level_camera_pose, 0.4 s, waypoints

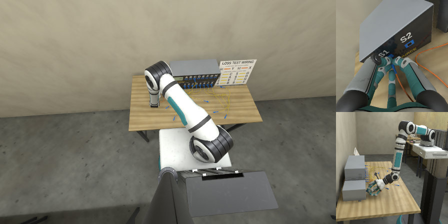R -118 897 643, -5 50 86, 3 86 -50, 29, tips 0 -11 145, 10 1 147, 17 22 141, -16 22 141, -9 1 147. Base. Camera 950, 0 91 41, 100 0 0
R471724411495550586503586450029t500500500i500500500m500500500r500500500l500500500 B500500500

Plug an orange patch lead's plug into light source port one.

R470724412494533594502594467036t500488503i492498497l507497497 B500499500
